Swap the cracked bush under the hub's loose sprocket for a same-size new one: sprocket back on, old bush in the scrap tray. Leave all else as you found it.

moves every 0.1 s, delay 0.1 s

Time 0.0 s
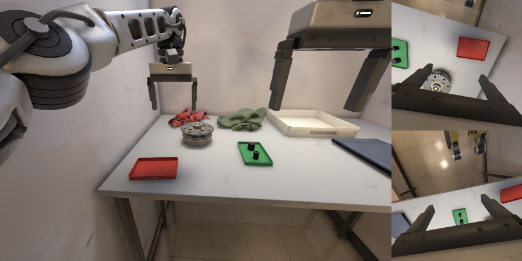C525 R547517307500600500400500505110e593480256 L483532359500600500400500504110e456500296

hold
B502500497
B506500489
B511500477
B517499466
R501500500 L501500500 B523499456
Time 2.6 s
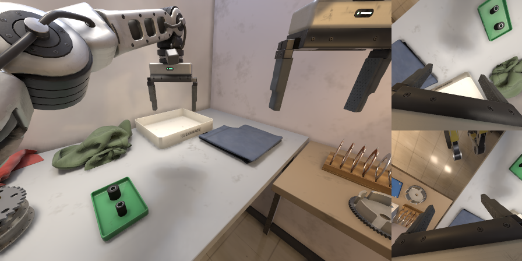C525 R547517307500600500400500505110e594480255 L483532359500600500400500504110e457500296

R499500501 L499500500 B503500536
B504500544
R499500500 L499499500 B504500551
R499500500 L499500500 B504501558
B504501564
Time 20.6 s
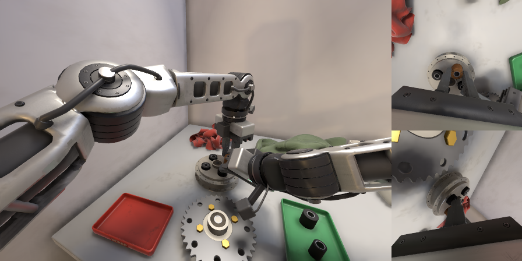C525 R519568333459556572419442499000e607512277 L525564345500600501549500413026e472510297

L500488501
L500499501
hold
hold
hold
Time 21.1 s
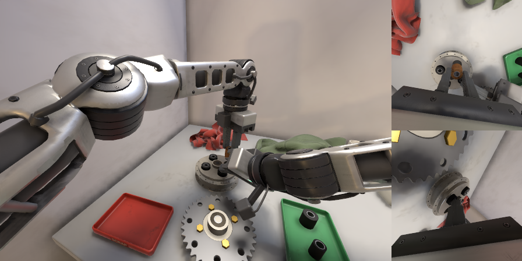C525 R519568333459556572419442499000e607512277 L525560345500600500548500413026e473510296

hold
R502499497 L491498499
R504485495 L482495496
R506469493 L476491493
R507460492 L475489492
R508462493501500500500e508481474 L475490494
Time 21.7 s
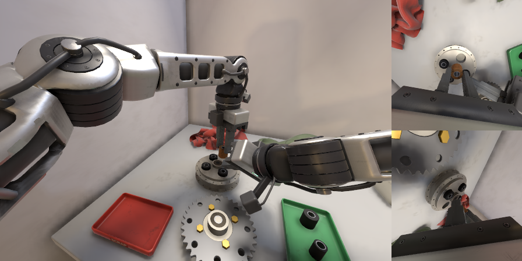C525 R521559331460558570418442501000e609505269 L517557343500600501548501412026e460502297

R508469494503499501500e508488477 L478491495
R506482497e506495486 L487494497
Re502499496 L496498499
hold
hold
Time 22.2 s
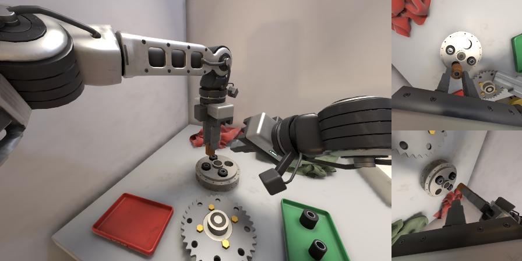C525 R523548329458556572419442499000e611502262 L510554341500600500548500413026e453499296

hold
hold
B498500504
B491500515
B481499531
R499499499 L499499499 B472499547
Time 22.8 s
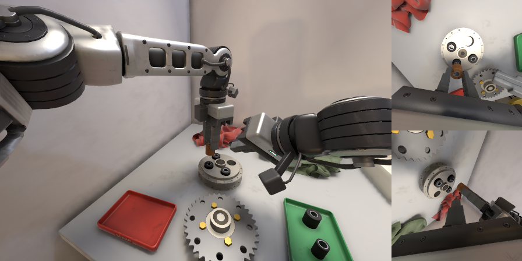C525 R523548329458556571419442499000e612502262 L510554341500600500548500413026e454499297

R499499499 L499499499 B465498558
B460498565
B459498568
L499500500 B460498567
L499501501500499500500 B464498560
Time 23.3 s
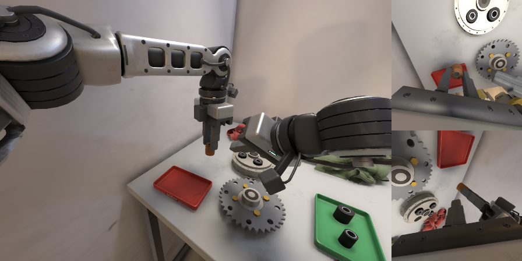C525 R523548329459556572419442499000e612502262 L510554341500600500548500413026e455499300

L501500500 B471498550
B479499536
B488499520
hold
R502501500 L502501500500501500500
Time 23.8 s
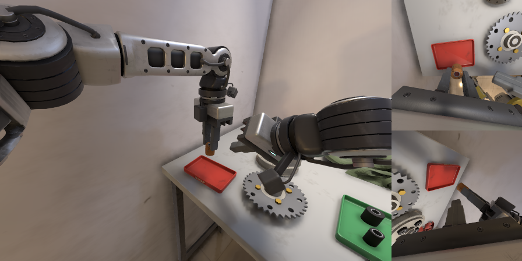C525 R523548329459556572419442499000e611502263 L510554341500600500549500413026e453499297

hold
R500500500 L500500500
hold
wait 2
R513502496495502499540 L500512505
R528504493490505497540 L499525509
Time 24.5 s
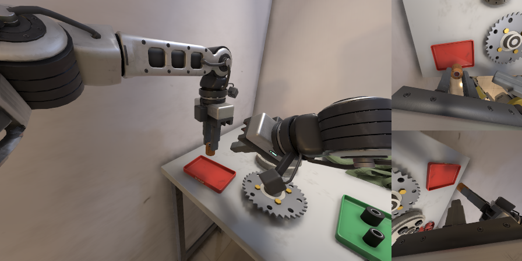C525 R523548329458556572419442499000e611502262 L510554341500600500548500413026e453499296

R538506490488507496534 L500532509
R543507488485507496500e519517478 L500534507
R549507486482508495500e520521478 L500531504
R554509484480509494500e516519479 L500525501
R556508482480510494500e514521482 L500518500
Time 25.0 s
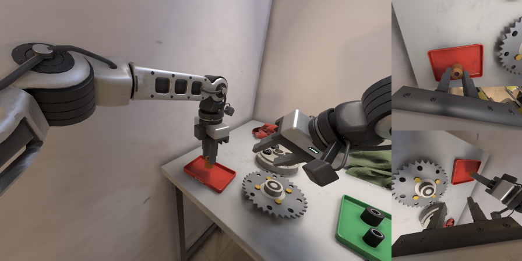C525 R547551322473578557416452526050e622511248 L510572345500600500548500412026e453508300

R558508481479510494500 L500513500
R559508481479510494500 L500507500
R558507482479511494500
R557507482479511493500
R555507482480510493500
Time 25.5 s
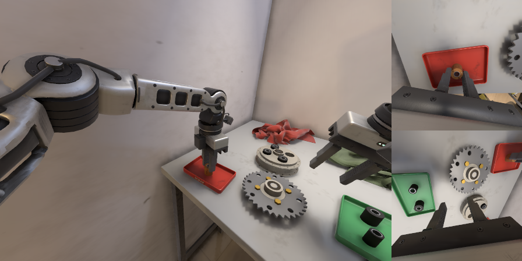C525 R575555313488595530419473553050e626519242 L510577345500600501548500413026e453509301

R545506484481509494500
R535506488483508494500e498494503
R526510492490506496500
R519514495
R511511497499501499500
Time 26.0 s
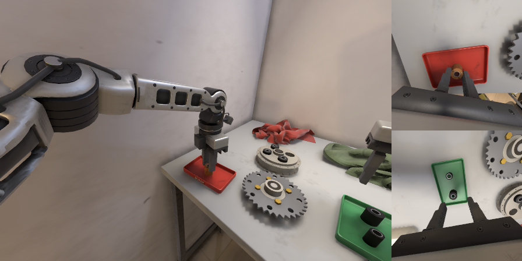C525 R598559306499600501427499568050e627520241 L510576345500600500548500413026e453509301

hold
hold
hold
hold
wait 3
R500510500 L500500500500500500523
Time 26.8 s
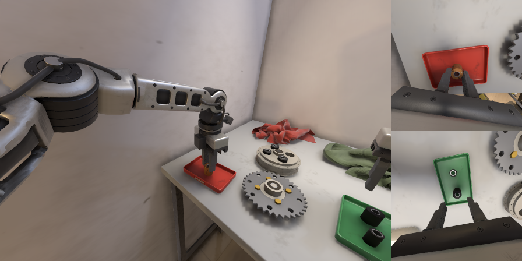C525 R600562305500600500428500569050e628522240 L510576345500600500548500413026e453509301

R500521500
R500526500 L500501500
R499525500 L500499500
R499521500e502511499 L500490500
R500516500e502511499 L500480500
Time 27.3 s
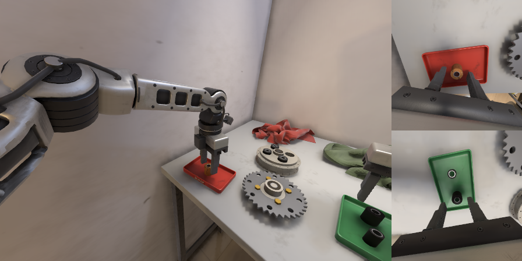C525 R600573305500600500427500569050e629527240 L510576345500600500548500413049e453508301

R500509500 L500475500
L500476499
L500485500
R500500500
hold
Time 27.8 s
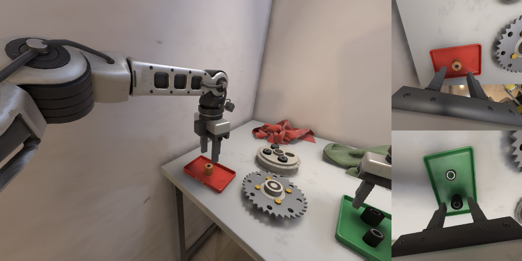C525 R600576305500600500428500569050e629529240 L510565345500600501549500413049e454505299

hold
R500500500500499500460
R500500500500499500460
R500500500500500500471
hold
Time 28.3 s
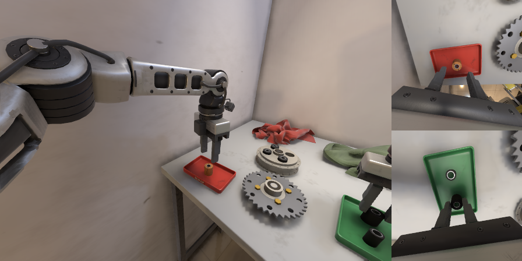C525 R600576305500600500427500569027e629529240 L510566345500600500548500413049e454505299

R500498500
R500490500
R500479500
R499470501
R498465505500501500500
R493469520500505500500
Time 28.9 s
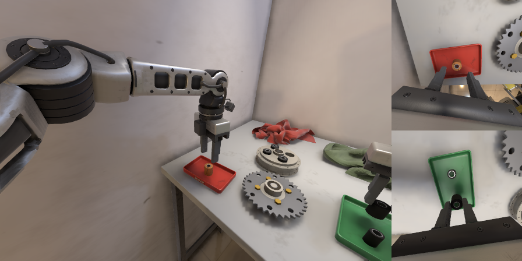C525 R600568305500600500427500569027e628527240 L510566345500600500548500413049e454505299

R488478536500509500500
R484488548500512500500e478469542 L500500500
R482494553501513500500
R481497554501514500500
R481498555501514500500
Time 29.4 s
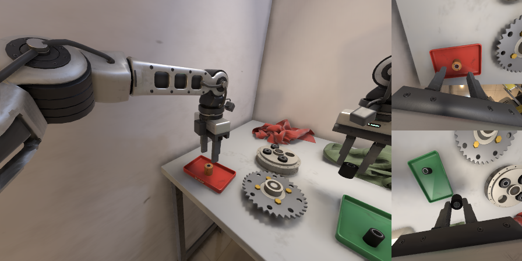C525 R592557328500600500442500582027e615511264 L510565345500600500548500413049e454505299

R482498553501513500500
R484499548501512500500
R487501540501511500500
R490505532500509500500
R494513521500505500500
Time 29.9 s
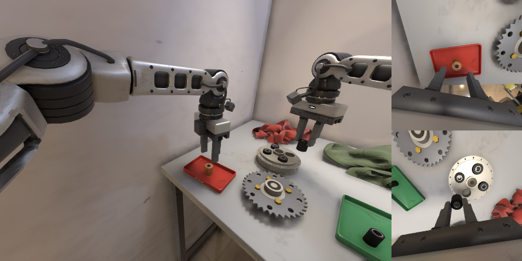C525 R583557353499600500463500593027e596511285 L510565345500600500548500413049e454505299

R498517510
R500512503e499501501
hold
hold
hold
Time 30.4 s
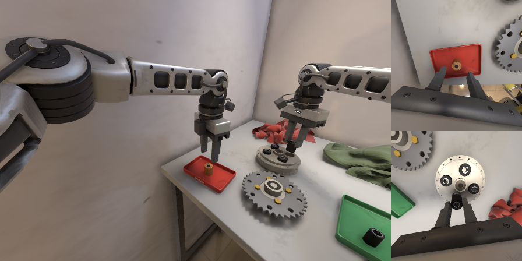C525 R582562358500600500465500594027e594512287 L510565345500600500548500413049e454505299

hold
R501502500
R501505500
R501506500
R501506500
R501505500
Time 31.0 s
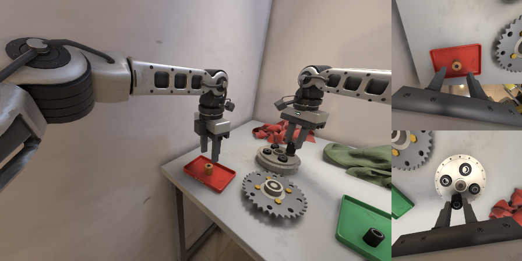C525 R582564358500600500465500594027e594513287 L510565345500600500548500413049e454505299

R501505500500503499500
R500504500500509499500
R500503500500513500500
R500503500500514500500
R500503500500515500500
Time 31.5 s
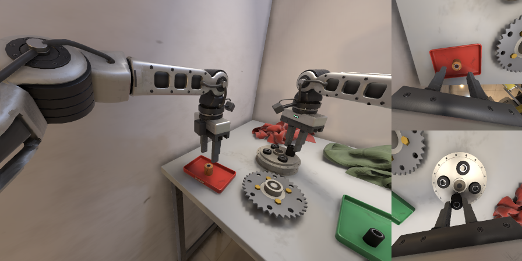C525 R582566358500600500476500597027e595513287 L510565345500600500548500413049e454505299

R500503500500515500500
R501504500500514500500
R501506500500515500500
R501508500500513500500
R500509500
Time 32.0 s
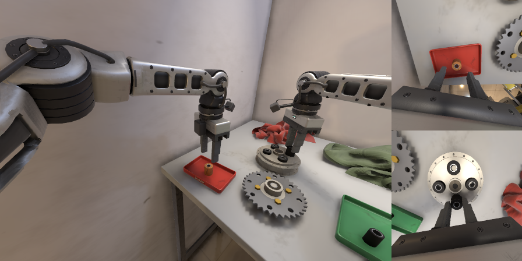C525 R582567358500600500504500600027e595514287 L510565345500600500548500413049e454505299

R500510500
R500511500
R501512500
R501513500
R501514500
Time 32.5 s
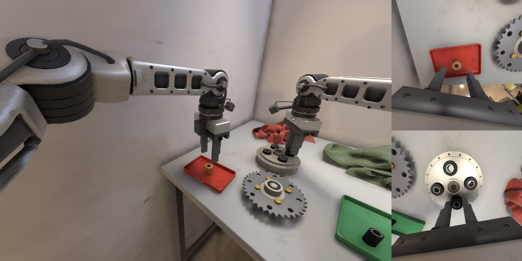C525 R582569358500600501510499600027e596514287 L510565345500600501548500413049e454505300

R500514500
R500514500
R500513500
R501513500
R501515500
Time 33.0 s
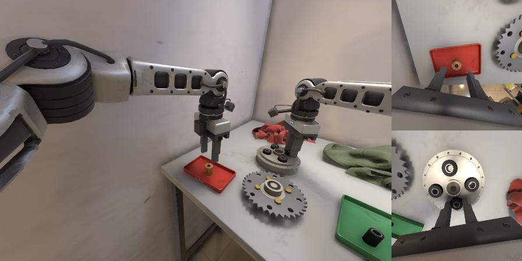C525 R582571358500600501510499600027e596515287 L510565345500600501548500413049e454505300

R501516500
R501514500499500500500
R501512500
R501510500
R501508500
R500505500
R500503500
R500501500
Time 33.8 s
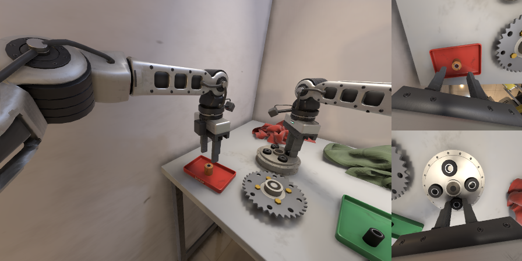C525 R582571358500600500510500600027e596515287 L510565345500600500548500413049e454505299

R501499500
hold
hold
R500500500500500500517
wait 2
R500499500
